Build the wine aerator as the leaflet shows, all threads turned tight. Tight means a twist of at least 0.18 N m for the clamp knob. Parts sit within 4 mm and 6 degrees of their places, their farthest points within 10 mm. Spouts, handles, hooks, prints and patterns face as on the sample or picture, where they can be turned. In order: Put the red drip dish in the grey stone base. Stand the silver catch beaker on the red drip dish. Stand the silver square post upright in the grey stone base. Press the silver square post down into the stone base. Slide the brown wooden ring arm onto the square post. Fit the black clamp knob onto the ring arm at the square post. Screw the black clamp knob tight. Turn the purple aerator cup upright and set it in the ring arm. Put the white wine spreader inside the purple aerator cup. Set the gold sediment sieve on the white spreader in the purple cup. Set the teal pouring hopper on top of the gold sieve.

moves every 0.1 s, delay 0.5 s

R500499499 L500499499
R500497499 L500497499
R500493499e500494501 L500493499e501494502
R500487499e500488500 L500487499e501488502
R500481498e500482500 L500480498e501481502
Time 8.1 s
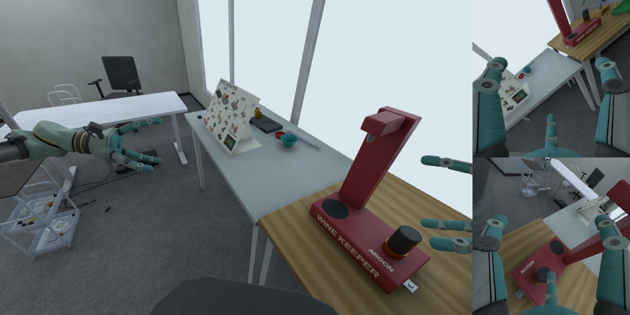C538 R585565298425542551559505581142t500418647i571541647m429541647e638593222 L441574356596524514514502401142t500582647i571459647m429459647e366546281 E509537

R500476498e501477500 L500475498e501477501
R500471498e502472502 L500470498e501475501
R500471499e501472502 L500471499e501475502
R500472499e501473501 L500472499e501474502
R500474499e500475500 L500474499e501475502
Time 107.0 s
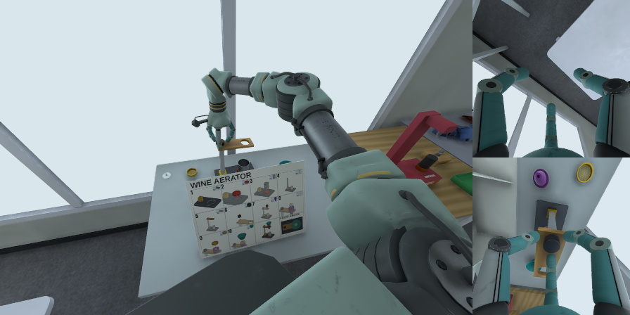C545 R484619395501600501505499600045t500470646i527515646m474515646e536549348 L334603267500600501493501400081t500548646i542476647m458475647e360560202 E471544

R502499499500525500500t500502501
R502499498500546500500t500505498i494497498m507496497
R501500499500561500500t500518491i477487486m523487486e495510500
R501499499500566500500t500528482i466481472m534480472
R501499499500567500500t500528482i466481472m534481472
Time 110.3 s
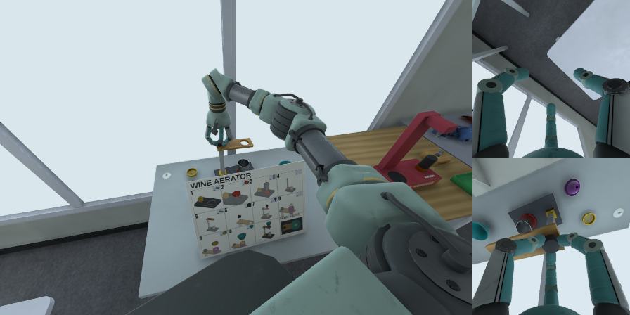C545 R483619395500600500423500564022t500481644i516510644m484509644e536564347 L334604267500600501493501400081t500548646i542476647m458475647e360560202 E471544

R502498499500503500500t500499500i500501500m499500500
R502499499500504500500t500498500i501501500m498501500
R502499499500500500500t500497500i502501500m498501500
R502499499500480500500t500497500i503502500m497501500
R501498499500456500500
R502498499500440501500m497502500
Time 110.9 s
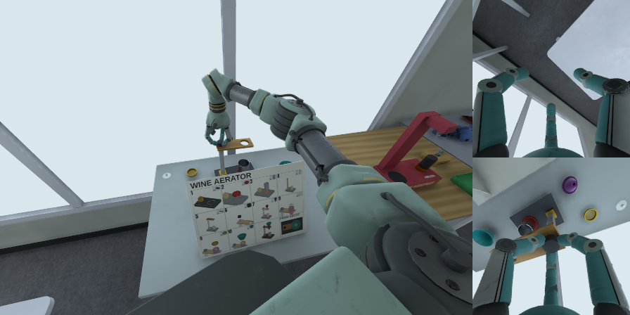C545 R483619395500600500425500566023t500480644i517510644m483509644e536564347 L334604267500600501493501400081t500548646i542476647m458475647e360560202 E471544

R502498499500434501500t500497501i503502501m496503501
R502498499500433500500t500496502i504502502m496503502
R501498499500432500500t500495502i504502502
R501498499500433500500i503502501m498502501
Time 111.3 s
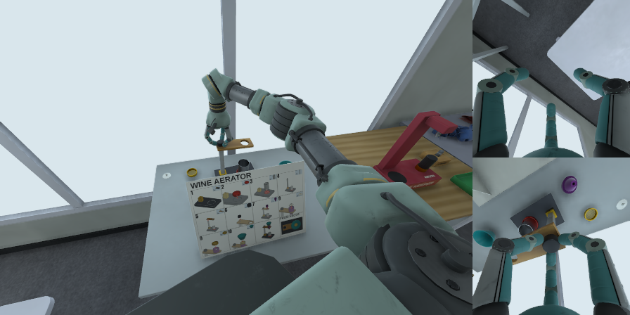C545 R483619395500600500418500557030t500476644i520512644m480511644e536563348 L334604267500600501493501400081t500548646i542476647m458475647e360560202 E471544

R501499499500433500500m498501500
R502499499500433500500t500499500
R502499499500432500500i501500500e495499499
R502499498500432500500
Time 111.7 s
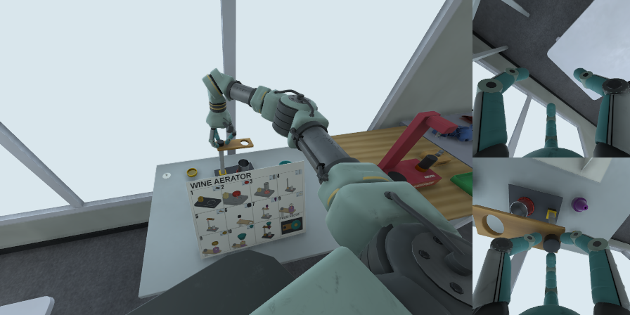C545 R483619395500600500402500480039t500473646i523514646m476514646e537560348 L334604267500600501493501400081t500548646i542476647m458475647e360560202 E471544

R502499498500433500500
R502498499500433500500
R502498499500433500500
R501499499500433500500
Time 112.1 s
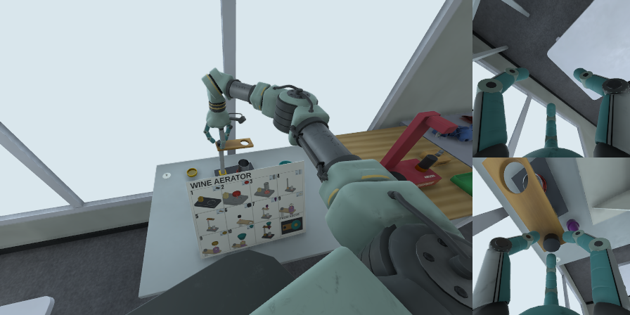C545 R483619395500600500449500414044t500470647i526515646m474515646e537557348 L334604267500600501493501400081t500548646i542476647m458475647e360561202 E471544

R501499499500433501500
R502499499499432501500
R502499499500432500500
R502498499500433500500
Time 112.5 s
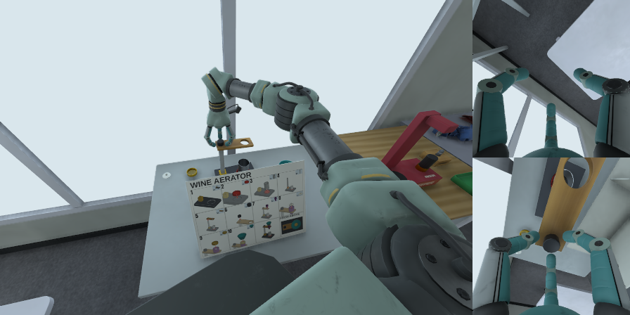C545 R483618395500600500529500404044t500470647i526515646m474515646e537555348 L334603267500600501493501400081t500548646i542476647m458475647e360560202 E471544

R502498499500433500500
R502499499500433500500
R502499499500433500500
R502499499500433501500
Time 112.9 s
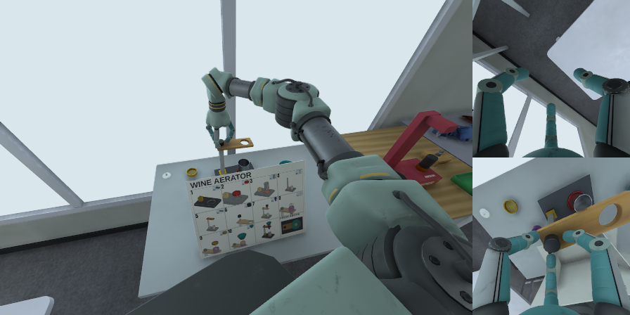C545 R483619395500600500591500458044t500470647i526515646m474515646e536553348 L334603267500600501493501400081t500548646i542476647m458475647e360560202 E471544

R502499498499432500500
R502499498500432500500
R501499499500436500500
R501498499500456501500
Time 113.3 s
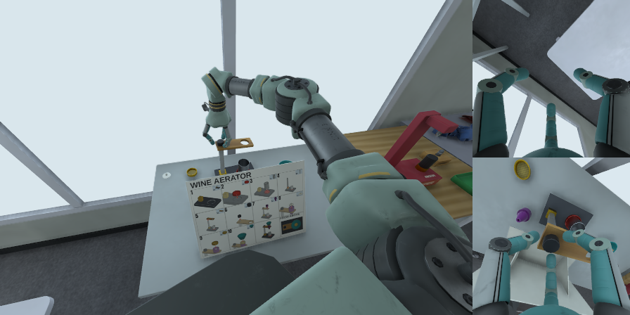C545 R483618395500600500592500538044t500470647i526515646m474515646e536551348 L334603267500600501493501400081t500548646i542476647m458475647e360560202 E471544

hold
R502499499500494500500
hold
R502499499
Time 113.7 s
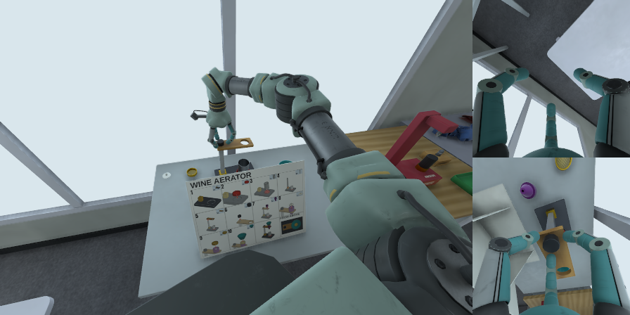C545 R483619395500600500533500594044t500470647i526515646m474515646e536549348 L334603267500600501493501400081t500548646i542476647m458475647e360560202 E471544

Rt500504500i497498500m503499500
R502498498500498500500t500511500i491495500m510495500
R502497498500497500500t500508498i490494497m510495497
R503498498500499500500t500502500i498499500m501499500
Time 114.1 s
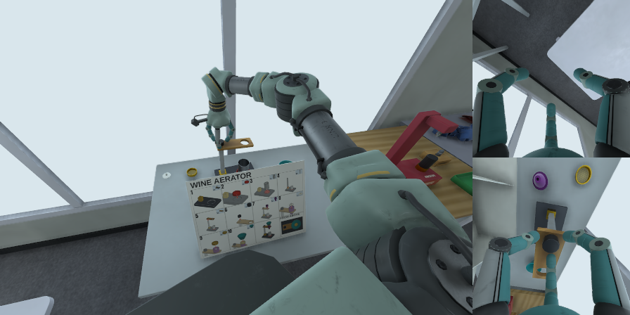C545 R483618395500600500505500600044t500470647i526515646m474515646e536549348 L334603267500600501493501400081t500548646i542476647m458475647e360560202 E471544

R502499499500506500500t500501500i498499500m501499500
R502499499500525500500t500512496i486492494m514492494
R502499499500546500500t500524488i472484482m528484483
R502499499500561500500t500530481i465480471m535480472
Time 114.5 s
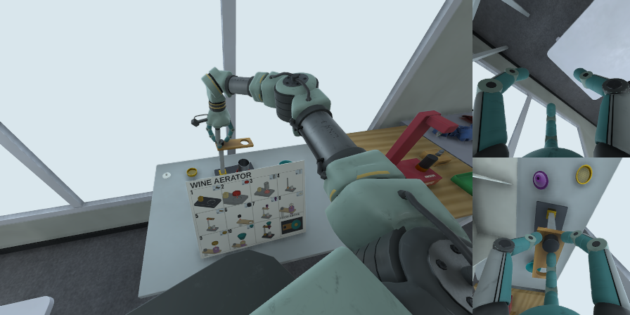C545 R483618395500600500503500600029t500478646i520511646m481512646e536549348 L334603267500600501493501400081t500548646i542476647m458475647e360560202 E471544

R502499499501566500500t500528483i466481473m532481474e497509500
R502499499501567500500t500526485i468482476m530482477
R502499499501567500500t500524485i469483477m529482478
R502499499500567500500t500524486i470484478m528482479
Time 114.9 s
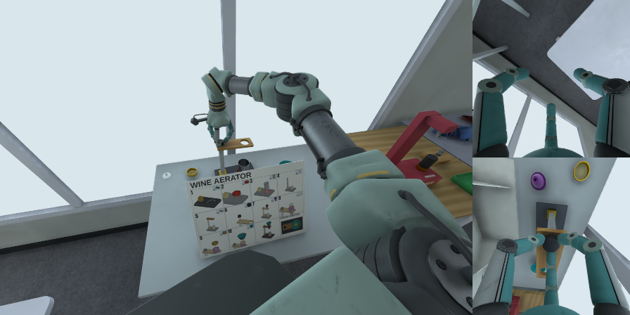C545 R483618395501600500529500596023t500481646i517509645m483510645e536549348 L334603267500600501493501400081t500548646i542476647m458475647e360560202 E471544

R502499499500566500500t500523487m527483480
R502499498500566500500
R502499498501567500500
R502499498501567500500
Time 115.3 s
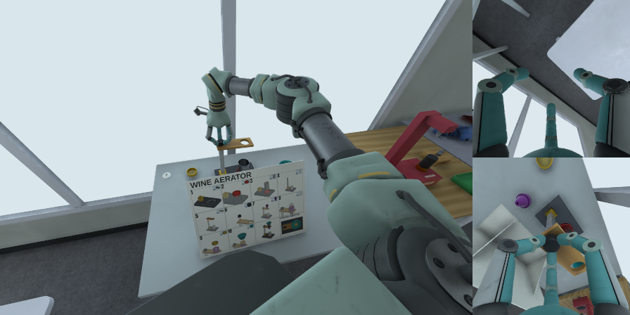C545 R483618395500600500590500544022t500481645i517509645m484510645e536551348 L334603267500600501493501400081t500548646i542476647m458475647e360560202 E471544

R502499498500567500500
R502499499500567500500
R501499499500567500500
R501499499501567500500
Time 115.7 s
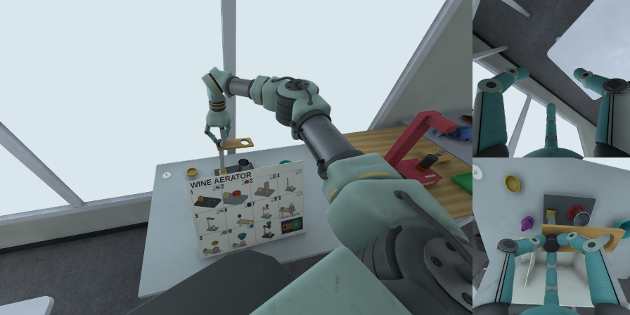C545 R484618395500600500589500455022t500481645i517509645m484510645e537552348 L334603267500600501493501400081t500548646i542476647m458475647e360560202 E471544

R501499499500567500500e495510499 Le500501506
R501499499500567500500
R501499499500566500500
R501499498500566500500
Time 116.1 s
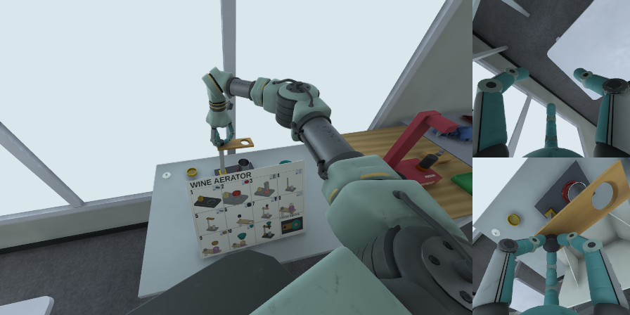C545 R484618395500600500537500407022t500481645i517509645m484510645e537554348 L334603267500600501493501400081t500548646i542476647m458475647e360560202 E471544

R502499498500567500500
R502499499500567500500
R502499499500567500500
R502499499500567500500
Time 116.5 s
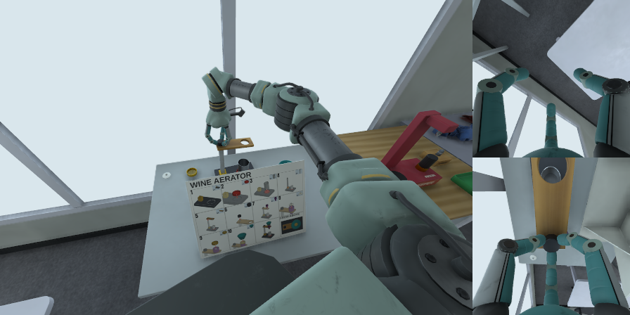C545 R483618395500600500448500415022t500481645i517509645m484510645e537557348 L334603267500600501493501400081t500548646i542476647m458475647e360560202 E471544

R501499499500567500500
R501499499500567500500
R501499499500563500500e492511498
R502499499500544500500
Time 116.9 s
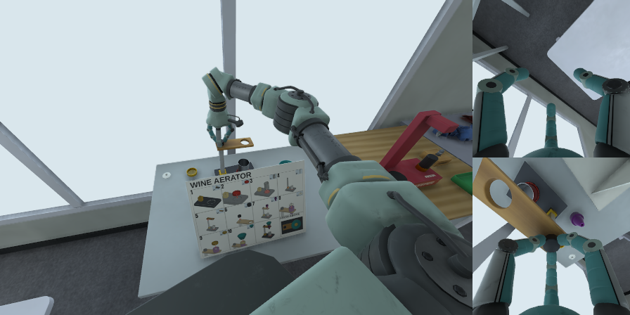C545 R484618395500600500404500471022t500481645i517509645m484510645e537559348 L334603267500600501493501400081t500548646i542476647m458475647e360560202 E471544

hold
Rt500521489i473485482m525483483
Rt500515492i479489487m519487488
R502499499500500500500
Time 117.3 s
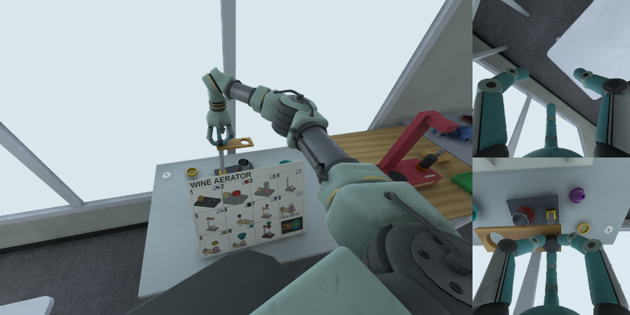C545 R483618395500600500413500550022t500481645i517509645m484510645e536562348 L334603267500600501493501400081t500548646i542476647m458475647e360560202 E471544

Rt500512495i484491491m515490492
R502499498500501500500t500505499i494497498m505497498
R502499498500503500500t500499500i501500500m500501500
R502499499500504500500t500499499i502501500m499501500
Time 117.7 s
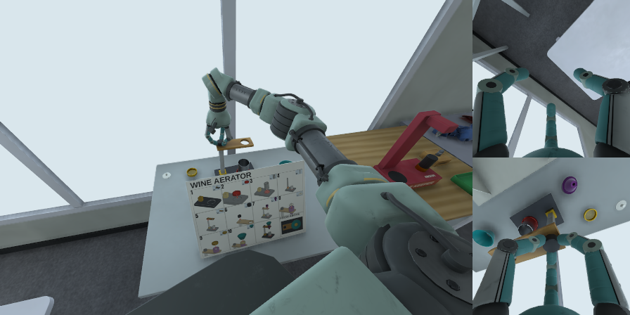C545 R483619395500600500424500565022t500481645i517510645m484510645e536564348 L334603267500600501493501400081t500548646i542476647m458475647e360560202 E471544

R502499499500500500500t500497500i502502500m498501500
R501499499500479500500t500496500i503502500m497501500
R501498499500456500500t500493500i506504500m493503500
R502498499500440500500t500493501i506503501m493503501
R502498499500434501500i504503501
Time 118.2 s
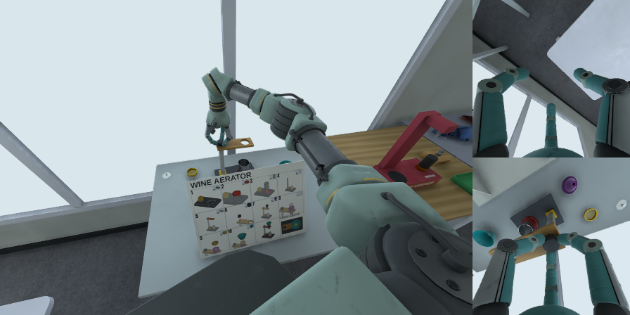C545 R484619395500600500426500567026t500479646i518510646m482511645e536564348 L334603267500600501493501400081t500548646i542476647m458475647e360560202 E471544

R502498499500433501500
R501498499500433500500i501501500
R502499499500433500500t500499500m499501500
R501499499500432500500
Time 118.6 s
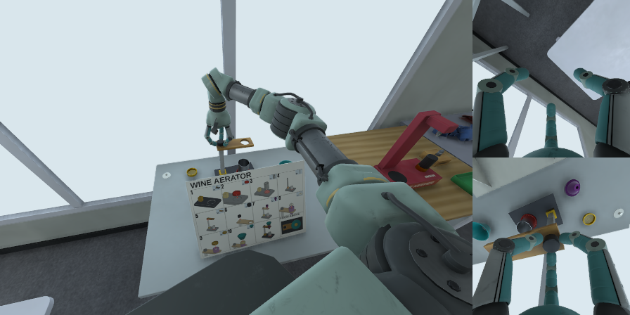C545 R483618395500600500409501541036t500473646i523513646m478513645e536562348 L334603267500600501493501400081t500548646i542476647m458475647e360560202 E471544

R502498499500432500500
R502498498500433500500
R502498499500433500500
R502499499500433500500
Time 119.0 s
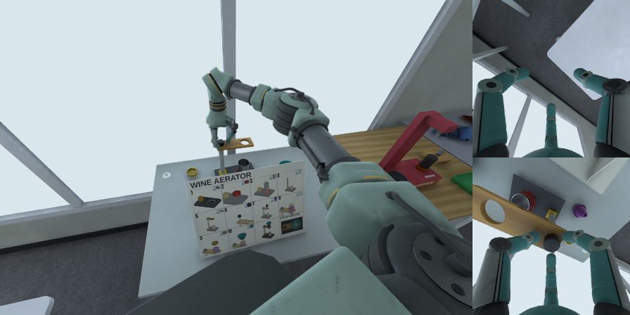C545 R483618395500600500413500451044t500470647i526515646m474515646e537559348 L334603267500600501493501400081t500548646i542476647m458475647e360560202 E471544

R501499499500433500500
R501499499500433500500
R501499499499432500500
R502499499499432500500
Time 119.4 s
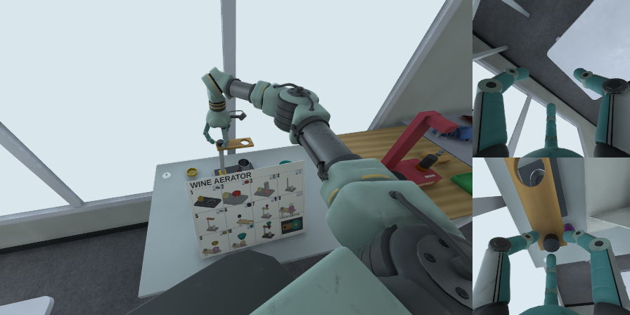C545 R484618395500600500468500405045t500469646i526515646m474515646e537556348 L334603267500600501493501400081t500548646i542476647m458475647e360560202 E471544

R502498499500433501500
R502498499500433501500
R503499499500433501500
R502499498500432500500
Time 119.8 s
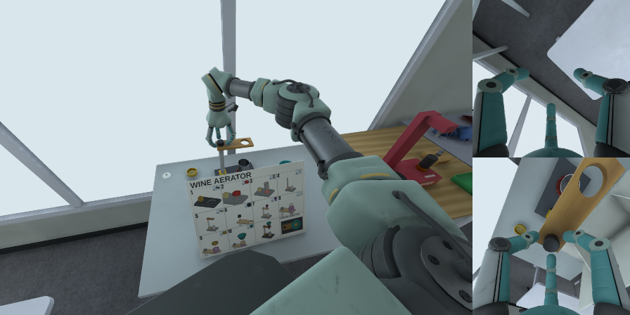C545 R483618395501600500548500412045t500469646i526515646m473515646e536553348 L334603267500600501493501400081t500548646i542476647m458475647e360560202 E471544

R502499498500433500500e494501500
R501499499500433500500
R501499499500433500500
R502499499500432500500
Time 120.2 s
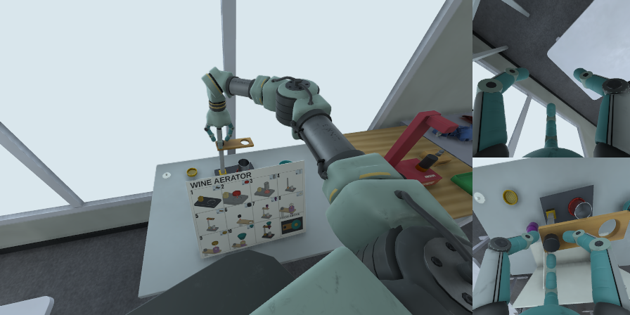C545 R484618395500600500597500477045t500469646i526515646m473515646e536551348 L334603267500600501493501400081t500548646i542476647m458475647e360560202 E471544

R502498499500432500500
R502499498499436500500
R502499499500456500500
R502499499500478500500
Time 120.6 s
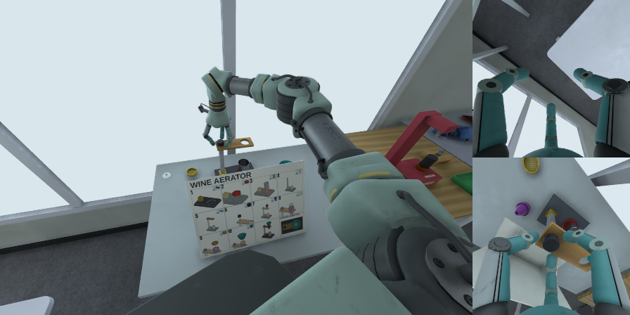C545 R483618395500600500582500557045t500469646i526515646m473515646e536550348 L334603267500600501493501400081t500548646i542476647m458475647e360560202 E471544

hold
hold
hold
R501498499500499501500t500504500i497498500m503498500
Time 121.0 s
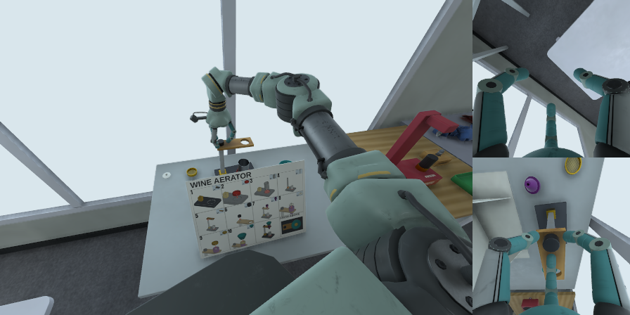C545 R483618395500600500516500599045t500469646i526515646m473515646e536549348 L334603267500600501493501400081t500548646i542476647m458475647e360560202 E471544

R501498499500498501500t500511500i491494500m510494500
R501499499t500508497i490494496m510494496
R502500498500505500500t500502500i499499500m501499500
R502500498500525500500t500502500i499499500m502499500
R502499498500547500500t500513496i485492494m515491494
